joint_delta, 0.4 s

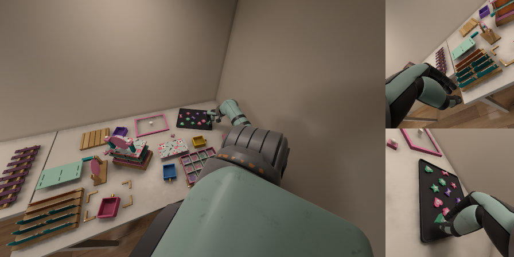R joints -18 36 44 92 78 -76 -3, 251 -639 55, 0 0 -100, 96 -27 0, 0, tips 13 30 105, 13 48 106, 5 37 58. L joints 20 15 8 128 80 -136 44, 423 238 195, 0 0 -100, -93 38 0, 14, tips 13 -26 105, 17 -52 106, 3 -52 106. Torso joints 310. Base. Head -59 46. Camera 64 -70 637, 31 -59 -75, -85 -52 5

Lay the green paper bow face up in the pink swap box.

R455526505546618450433499t501506498i501494498m500500500 L500500500500500500500501t500500500i500499500 B500500500 E500500
